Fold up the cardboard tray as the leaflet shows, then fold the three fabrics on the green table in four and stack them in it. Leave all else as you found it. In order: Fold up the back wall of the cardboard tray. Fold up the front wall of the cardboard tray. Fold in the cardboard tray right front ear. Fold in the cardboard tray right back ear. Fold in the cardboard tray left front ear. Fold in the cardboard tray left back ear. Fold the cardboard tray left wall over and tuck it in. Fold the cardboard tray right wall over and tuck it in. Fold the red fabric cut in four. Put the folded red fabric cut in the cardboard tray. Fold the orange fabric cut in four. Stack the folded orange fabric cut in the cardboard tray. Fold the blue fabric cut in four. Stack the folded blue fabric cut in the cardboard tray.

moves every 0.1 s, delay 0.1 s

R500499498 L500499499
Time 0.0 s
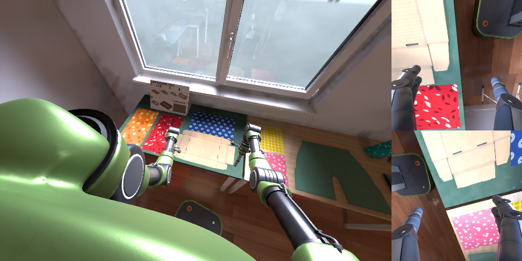C556 R578719341500600500545500589126t500425646i512574647m488574647e569634277 L456744355500600500455500411126t500575645i512426647m488426647e459655290

B502501501
B509504504
B518509509
B528513513
B536517516
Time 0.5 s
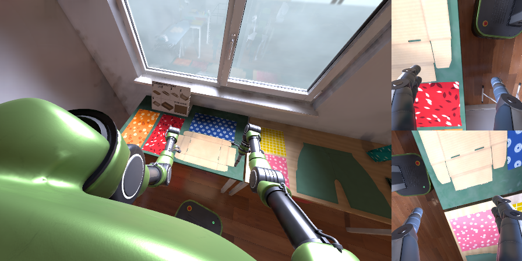C556 R578719343500600500545500589126t500425646i512574647m488574647e569634280 L456743357500600500455500411126t500575645i512426647m488426647e459655294

B543521519
B548524522
B551525524
B553526525
B553526525
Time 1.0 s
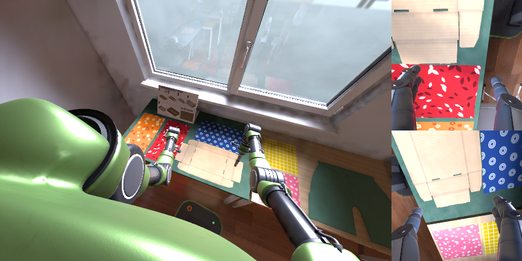C556 R578719341500600500545500589126t500425646i512574647m488574647e569634273 L455744355500600500455500411126t500575645i512426647m488426647e459655287

B551526525
B548524523
B543521520
B537517517
B529514514
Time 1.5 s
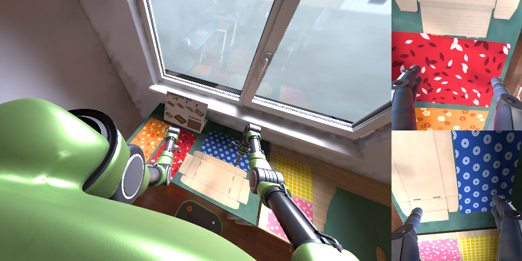C556 R578719340500600499545501589126t500425646i512574647m488574647e569635273 L456744354500600499455500411126t500575645i512426647m488426647e459655287

B521510510
B511506505
hold
hold
hold
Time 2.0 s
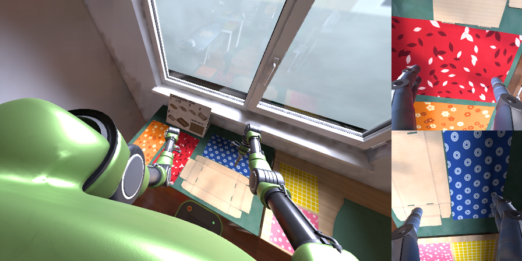C556 R578719341500600500545500589126t500425646i512574647m488574647e569635276 L456744354500600500455500411126t500575645i512426647m488426647e459655289

hold
hold
hold
hold
hold
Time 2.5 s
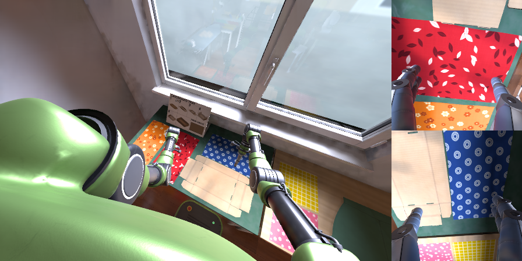C556 R578719341500600500545500589126t500425646i512574647m488574647e569634277 L456744355500600500455500411126t500575645i512426647m488426647e459655290

hold
hold
hold
hold
hold
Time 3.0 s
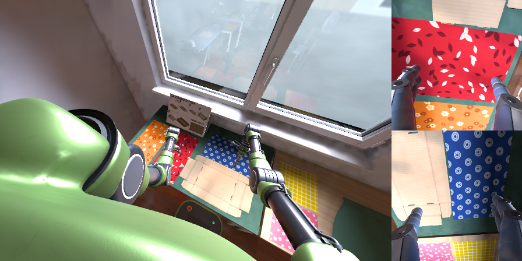C556 R578719341500600500545500589126t500425646i512574647m488574647e569634277 L456744355500600500455500411126t500575645i512426647m488426647e459655291

hold
hold
hold
hold
hold
R499502495t500504500i500496500m500496500 L511499493500493500500
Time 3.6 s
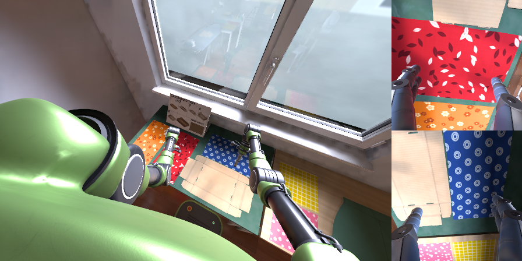C556 R578719341500600500545500589126t500425646i512574647m488574647e569634277 L456744355500600500455500411126t500575645i512426647m488426647e459655290

R498505493t500512500i500488500m500488500 L521499487500486500500
R498505492 L529499482500480500500
Rt500511499i500489499m500489499 L529499482500479500500
Rt500511499i500490499m500490499 L522499486500485500500
Rt500511500i500489500m500489500
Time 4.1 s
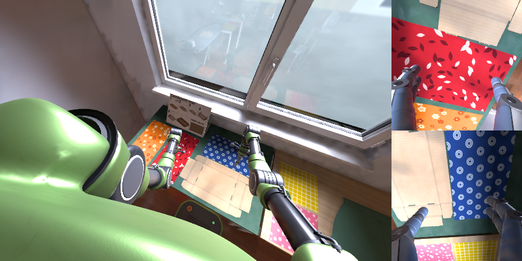C556 R577721340500600500545500589101t500440645i512558647m488558647e569636275 L465744349500600500477500403126t500575645i512426647m488426647e460656286

Rt500512500i500488500m500488500 L504499497500497499500
Rt500513498i500487498m500487498
Rt500512494i500488494m500488494
Rt500513488i500487488m500487488
Rt500510490i500491492m500491492
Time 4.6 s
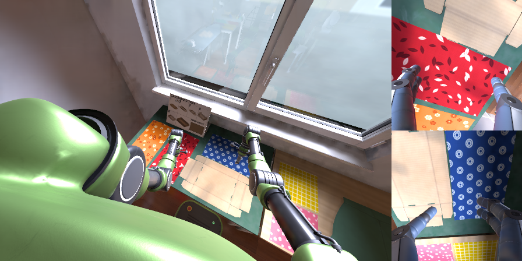C556 R577721340500600500545500589067t500457642i512541643m488541643e569636275 L466744349500600500480500402126t500575645i512426647m488426647e460656286

Rt500508498i500495499m500495499 L500499498
Rt500502496i500499496m500499496 L500498497
Rt500503495i500497494m500497494
Rt500501493i500498493m500498493
Rt500500499i500500499m500500499
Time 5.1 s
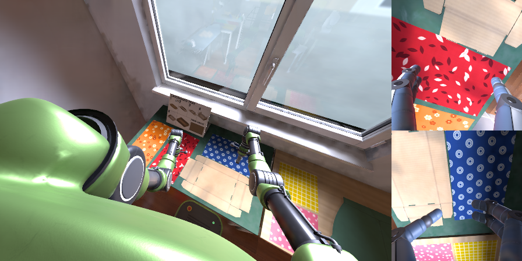C556 R577721340500600500545500589048t500467632i512532633m488532633e569636275 L466744348500600500480500402126t500575645i512426647m488426647e460657285

Rt500509496i500494498m500494498
Rt500502499i500498499m500498499
Rt500507496i500494497m500494497
R500501499t500496501i500502500m500502500 L500501499
R500507499t500496501e501506503 L500507499e501507502
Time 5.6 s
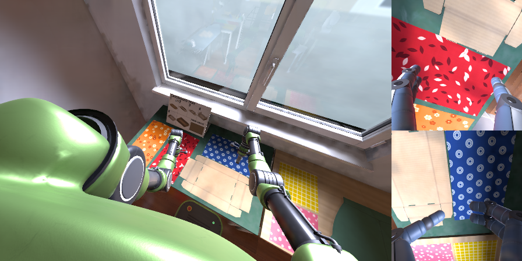C556 R577721340500600500545500589039t500472628i512528630m488528630e569636275 L466744348500600500479500402126t500575645i512426647m488426647e460657285

R500516499e501515503 L500516499e501517502
R500526498i500502500m500502500e501523502 L500525499e501525502
R500530498e501524504 L501530499e501527503
R500531499e501523504 L501531499e501526504
R500526498e501525502 L500527499e501526502
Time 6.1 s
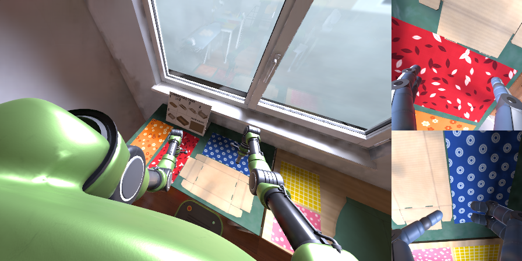C556 R577722340500600500545500589046t500468629i512531631m488531631e569635276 L466745348500600500480500402126t500575645i512426647m488426647e460656286

R500518498e500525499 L500518499e500524500
hold
L500502498
hold
hold
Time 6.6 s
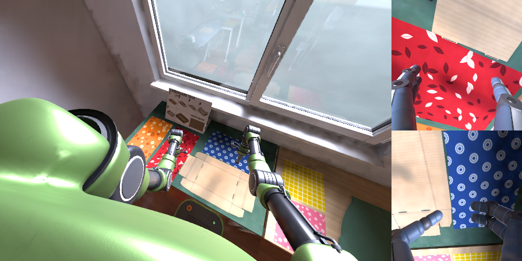C556 R577720340500600500545500589046t500468629i512531631m488531631e569636275 L466743348500600500480500402126t500575645i512426647m488426647e460657285

R500500499
hold
L501500499
R500502496502500499500 L506499495501495500500
R499505491504500498500 L513498490503489501500
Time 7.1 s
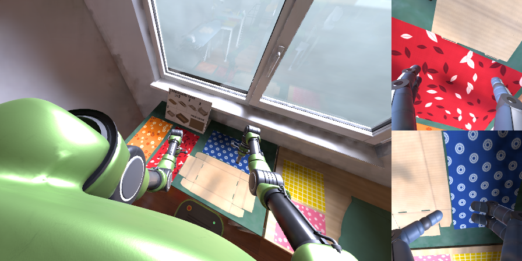C556 R577721340500600500545500589046t500468629i512531631m488531631e569636275 L467744348500600500481500402126t500575645i512426647m488426647e460657285

R498507487506500497500 L518498486504484501500
R498507485506500497500 L520498484505483501500
R498507485506500497500 L521498484504482500500
R498507485506500497500 L521498484504482500500
R498508486506501497500 L521498486504482499500
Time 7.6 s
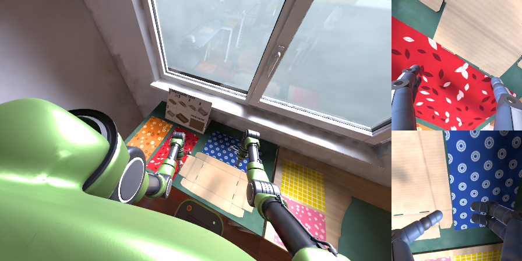C556 R577724336504600507545492589046t500468629i512531631m488531631e566645264 L474743344498600505502505400126t500575645i512426647m488426647e460658277

R498508487505501498500 L521498485504483500500
R497508487 L521498485504482500500
R496508488502500499500 L522499485504482500500
R495508488 L524500484502482499500
R495508489500500500500 L526500484501482498500
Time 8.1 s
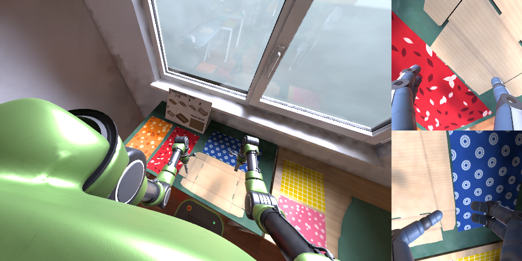C556 R576727331507599513545486588046t500468629i512531631m488531631e564649256 L483743338496599510528511405126t500575645i512426647m488426647e459659269

R495509489499500501500 L528501484499481498500
R495509489498500501500 L529501484499481498500
R495509489498500501500 L530501485498481497500
R495508489498500501500 L530502484498481497500
R495508489 L530502484498481497500
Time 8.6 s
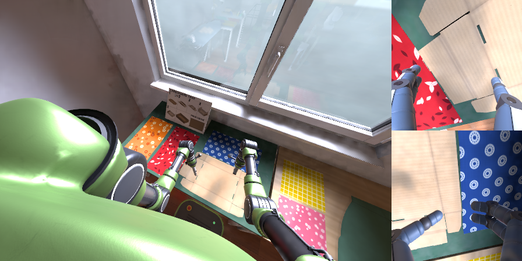C556 R574731326506599511545488588046t500468629i512531631m488531631e563650254 L495743331495600508553509416126t500575645i512426647m488426647e458659265

R495509489498500501500 L530502484498481497500
R495509489 L530501484498481497500
R495509490498500501500 L530501484498481497500
R495509490 L530502484498481497500
R495509490499500501500 L529502483498481497500
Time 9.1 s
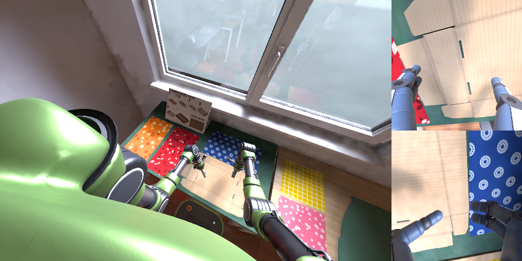C556 R571735322505600508546490588046t500468629i512531631m488531631e563651252 L508744325497600504574505433126t500575645i512426647m488426647e456659263

R495509489498500501500 L529502483498481497500
R495508489 L528501484498482497500
R496505492 L521501489498487498500
L512500494
hold
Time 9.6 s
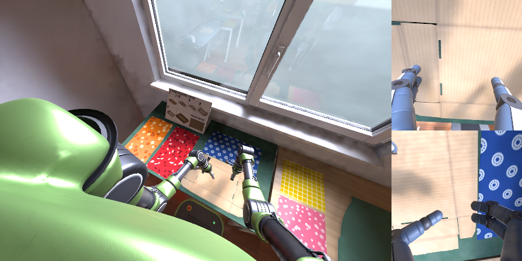C556 R570738319504600506546493589046t500468629i512531631m488531631e562652251 L519745319499600500588501453126t500575645i512426647m488426647e455659262

hold
hold
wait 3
R500499498 L499500500
hold
hold
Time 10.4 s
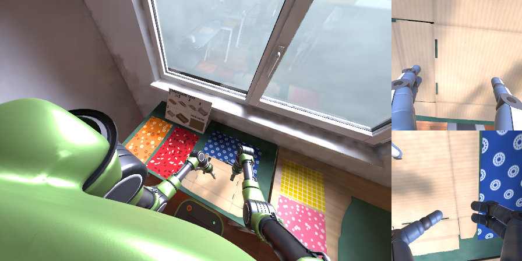C556 R570738318504600506546493589046t500468629i512531631m488531631e562652250 L519745319500600500589500454126t500575645i512426647m488426647e455659262

hold
L500507499
L500513499
L500515499
L500511500
L499507499
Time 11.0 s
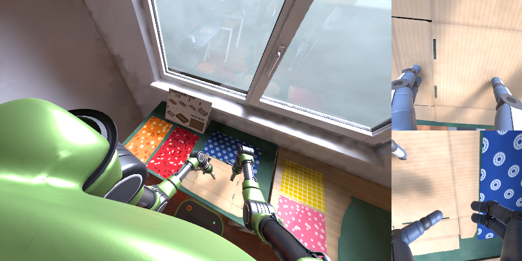C556 R570738318504600506546493589046t500468629i512531631m488531631e562652250 L519749319500600500589500454126t500575645i512426647m488426647e456659264

L499505499
hold
hold
hold
L500503494
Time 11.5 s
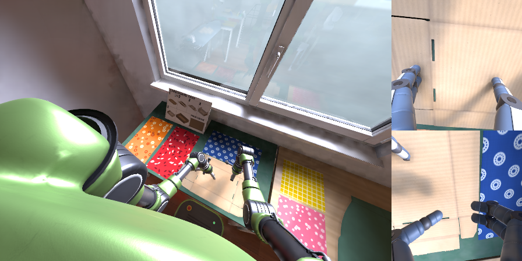C556 R570738319504600506546493589046t500468629i512531631m488531631e562652251 L519750320500600500589500454126t500576645i512426646m488426646e457659265

L501503489
L502503485
L502503482i500502501m500502501
L502503481
L502503481
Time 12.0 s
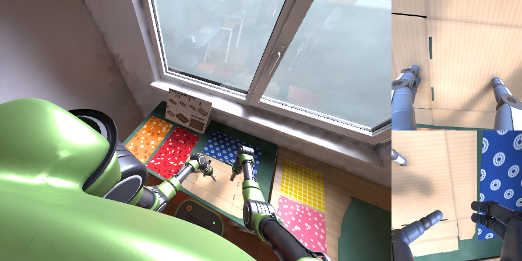C556 R570738318504600506546493589046t500468629i512531631m488531631e562652250 L520750315500600500589500454126t500576645i512424646m488424646e455659262

L502503482i500504501m500504501
L501503482t500499501
L502503482m500504502
L502503483t500498501i500504502
L501503487m500504502
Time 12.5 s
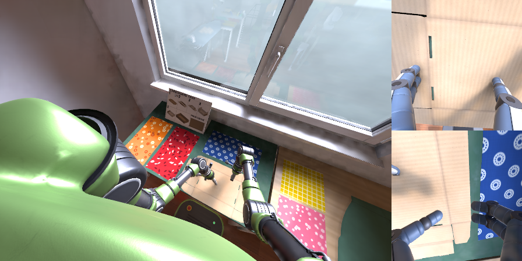C556 R570738318504600506546493589046t500468629i512531631m488531631e562652250 L522750309500600500589500454126t500576645i512425646m488425646e452658260

L499504491t500497501
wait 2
Li500504502m500505502
hold
R499499498 L498504496i500505502
R498499496 L497504494m500506502 B503500500
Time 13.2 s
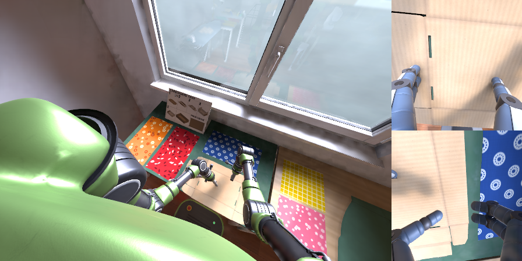C556 R570738318504600506546493589046t500468629i512531631m488531631e562652250 L522750308500600500589500454126t500575645i512425647m488425646e451658259

R497500494 L496504491 B506500500
R496500492 L495504488 B509500500
R495500490 L494504487 B510500500
R494499487 L493504485500500500500 B513501500
R493500484 L492504483t500497501i500505502 B514501500
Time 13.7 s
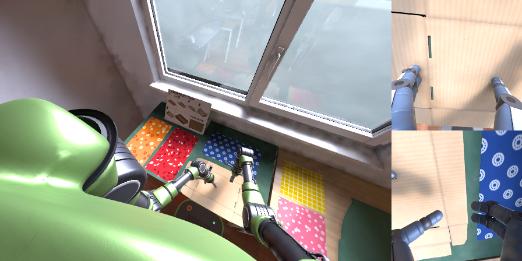C556 R568738315504600506546493589046t500468629i512531631m488531631e561654246 L520750303500600500589500454126t500576645i512426647m488426646e449658256

R493500483 L491504482 B515501500
R492500483 L491504482t500497501i500505502 B515500500
R492500483 L491504482 B516500500
R493500483 L492504483i500505501 B515500500
R494500485 L493504484t500496501 B513501500
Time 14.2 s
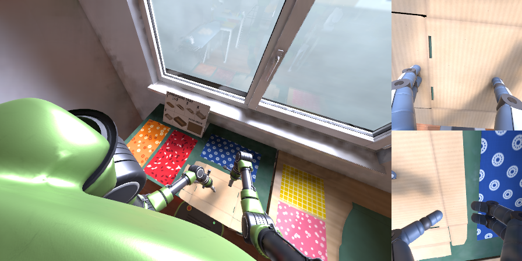C556 R565738309504600507546492589046t500468629i512531631m488531631e560656239 L517750297500600500589500454126t500576645i512426647m488426646e443657253

R494500486 L494503487 B511501500
R494499489 L495503489i500506502m500506502 B509500500
R496499491 L496503492t500496502 B506500500
R498499495 L497503494i500505502
hold
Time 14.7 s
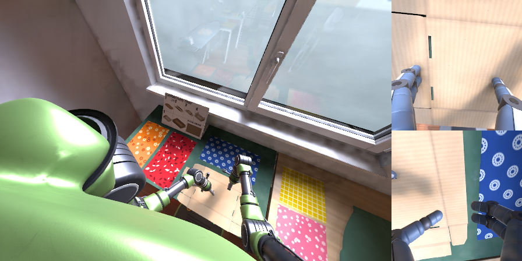C556 R563738304504600506546493589046t500468629i512531631m488531631e558657234 L515750293500600500589500454126t500576645i512426646m488426646e440656251

hold
Lt500496502
hold
Li500504502m500505502
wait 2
R503509502497500502500 L500500499500500500500i500504502
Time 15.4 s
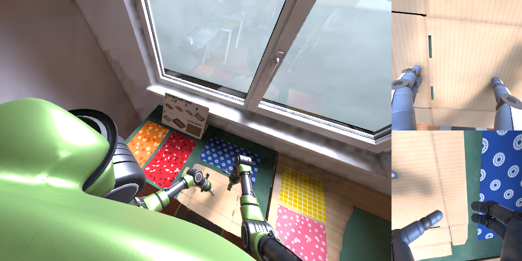C556 R563738304504600506546493589046t500468629i512531631m488531631e559657234 L515750293500600501589500454126t500575646i512427647m488426647e440656251

R506519505494500503500 L500501500
R508527509491500504500 Li500503502
R508528509490500505500 Li500503501
R506525507490500506500 L500503500m500503502
R504520503489500506500 Li500502500m500502501
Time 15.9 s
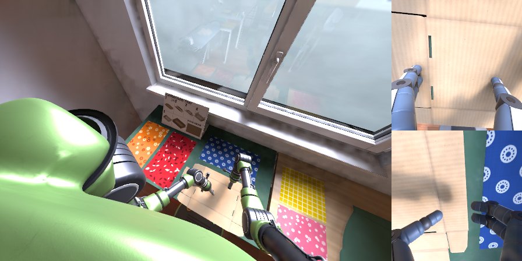C556 R565748307497600495546506589046t500468629i512531631m488531631e562652251 L515750293500600500589500455126t500574646i512427647m488428647e440656251

R501513500492500504500 L500503500
R500508499
R500505498 Lt500498501m500502501
R500504499
Li500502501
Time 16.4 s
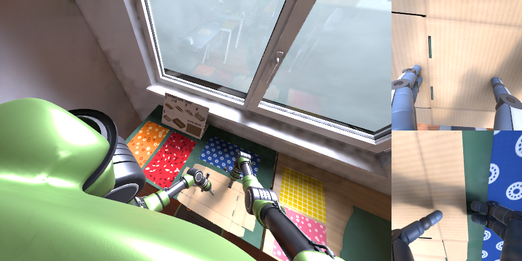C556 R566752307494599488545514588046t500468629i512531631m488531631e565646263 L516750293500600500589500455126t500574646i512427647m488427647e440656251

Lm500501500
hold
Li500502501
hold
Lt500499500m500501500
R500500499 Li500501500
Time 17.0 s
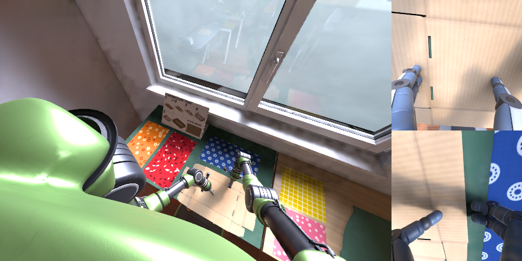C556 R566753307494599488545514588046t500468629i512531631m488531631e565645264 L516750293500600500589500454126t500575646i512426647m488427647e441656251

R499501498 L499505500
R499502497 Lm500500501
R498501496
R498501496
R498500495
R498500496 Lm500501500
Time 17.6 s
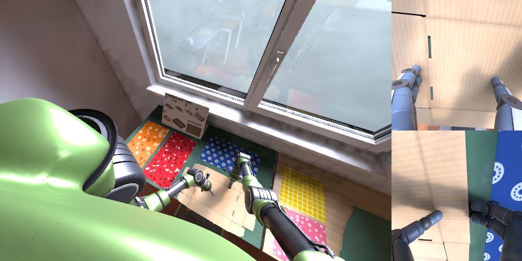C556 R565753306494599488545513588046t500468629i512531630m488531630e565646262 L516750293500600500589500455126t500575645i512426646m488426647e441656252

R498500495 Li500501501
R497500496 Lt500499501
R498500496 Lm500500499
R498500497
Ri500499500m500499500
